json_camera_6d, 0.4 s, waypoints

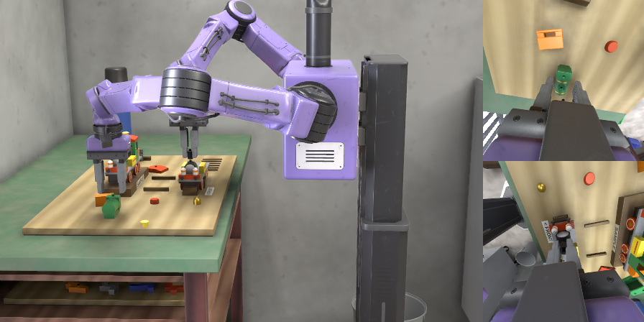R -134 -22 1780, 2 97 24, -100 0 8, 14. L -308 62 1622, 2 97 24, 100 -1 -5, 41. Base. Camera 526, -2 -97 -24
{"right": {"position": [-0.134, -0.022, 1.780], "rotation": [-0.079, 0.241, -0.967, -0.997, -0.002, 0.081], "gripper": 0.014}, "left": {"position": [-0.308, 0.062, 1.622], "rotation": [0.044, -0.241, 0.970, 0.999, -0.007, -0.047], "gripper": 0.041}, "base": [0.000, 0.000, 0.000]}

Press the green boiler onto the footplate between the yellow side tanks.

{"right": {"position": [-0.133, -0.010, 1.783], "rotation": [-0.079, 0.243, -0.967, -0.997, -0.004, 0.080], "gripper": 0.000}, "left": {"position": [-0.307, 0.089, 1.628], "rotation": [0.036, -0.240, 0.970, 0.999, -0.005, -0.038], "gripper": 0.041}, "base": [0.000, 0.000, 0.000]}
